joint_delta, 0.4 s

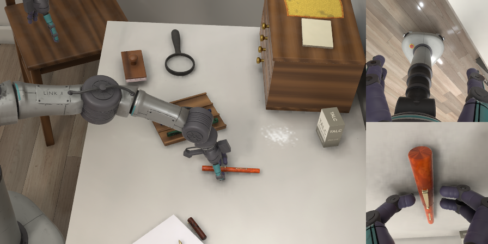R joints 81 22 -72 33 -92 52 77, 421 -506 2, 28 -28 -92, 71 71 0, 23, tips 0 -17 84, 8 17 84, -8 17 84. L joints 123 9 84 93 123 88 -8, 276 -19 218, 0 0 -100, 0 -100 0, 83, tips 0 50 96, 8 -49 97, -8 -49 97. Torso joints 212. Camera -294 -1083 1156, 48 48 -73, 73 -68 3

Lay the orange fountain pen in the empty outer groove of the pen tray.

R499501500498500499501488t500505500i500493501m500492500 L500499500499500500500500
